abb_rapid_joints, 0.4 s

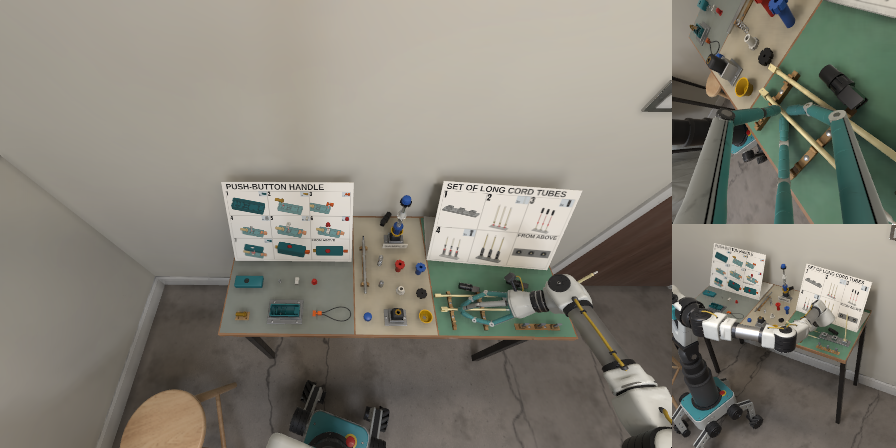R joints 90 64 -98 85 135 -72 77, 557 -281 19, -12 70 -70, 31 -64 -70, 9, tips 0 -12 199, 10 5 199, -8 5 200. Torso joints 261. Base. Camera 145 12 1012, 51 17 -84, 32 -95 -1
MoveAbsJ [89.8,63.8,-97.6,85.3,135.1,-71.6,76.6], vmax, fine, tool0;
g_MoveTo 9.2;
Set_thumb [0.0,-12.3,199.5];
Set_index [9.5,5.5,199.3];
Set_middle [-8.3,4.9,199.6];
Set_torso [261.5];
Set_base [0.0,0.0,0.0];

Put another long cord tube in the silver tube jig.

MoveAbsJ [90.4,64.2,-97.4,85.7,135.0,-72.0,77.2], vmax, fine, tool0;
g_MoveTo 0.0;
Set_thumb [0.0,-8.4,197.4];
Set_index [4.9,2.6,197.2];
Set_middle [-2.9,1.2,196.6];
Set_base [0.1,0.0,0.0];
